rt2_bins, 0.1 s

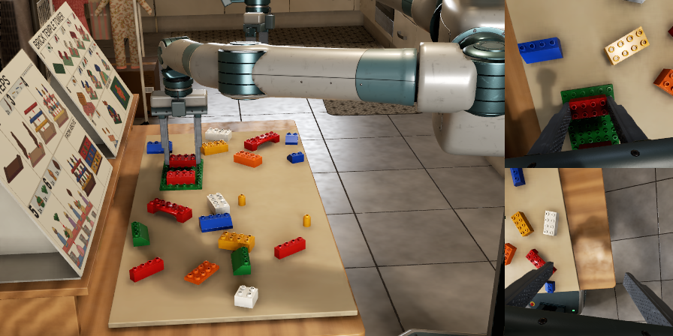R 564 -411 151, -1 15 -99, -9 -98 -15, 128. L 701 -84 36, 0 0 -100, -98 -19 0, 62. Base. Camera 289 1445 711, 14 -90 -41, -99 -15 -2

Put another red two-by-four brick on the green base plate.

0 131 128 130 124 128 130 0 128 128 128 128 128 128 161 128 128 128
